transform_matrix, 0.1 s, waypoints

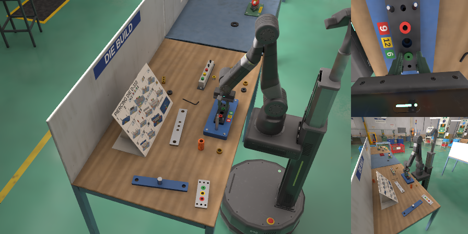R 326 -15 58, 1 0 -100, 100 0 1, 30. Base. Camera 82 1444 1493, 24 -65 -72, -95 -32 -2
matrix: 0.002 1.000 0.007 0.326 1.000 -0.002 0.000 -0.015 0.000 0.007 -1.000 0.058; gripper: 0.030
base: 0.000 0.000 0.000

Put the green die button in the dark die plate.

matrix: -0.001 1.000 0.007 0.323 1.000 0.001 -0.004 -0.015 -0.004 0.007 -1.000 0.054; gripper: 0.036
